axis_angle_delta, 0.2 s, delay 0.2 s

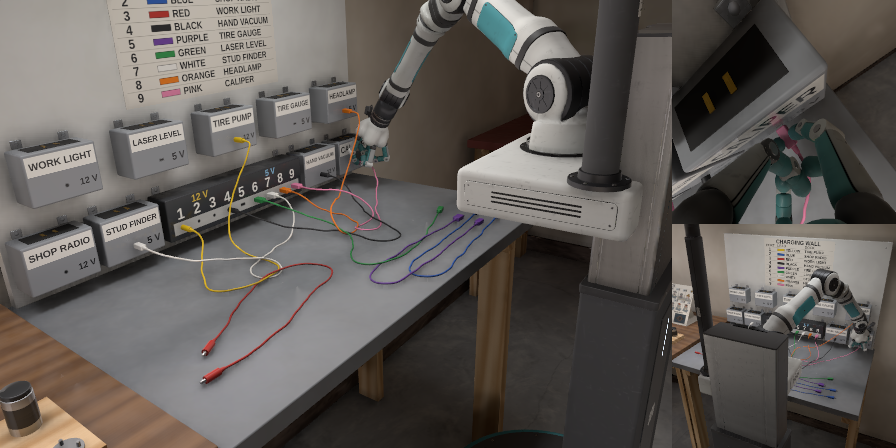R 752 -281 77, 56 -3 -83, -83 4 -56, 39, tips 0 28 99, 14 3 144, 16 22 109, -16 22 108, -11 5 142. Base. Camera -279 1069 526, 60 -71 -36, -78 -63 -5

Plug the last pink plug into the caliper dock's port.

position: 0.4 0.1 0.2; rotation: -0.36 -0.93 -0.07 0.3; gripper: 3.9; thumb: 0.0 0.0 0.1; index: -1.2 -0.4 -0.5; middle: 0.0 0.0 0.0; ring: 0.0 0.0 0.0; little: 1.1 -0.5 -0.5
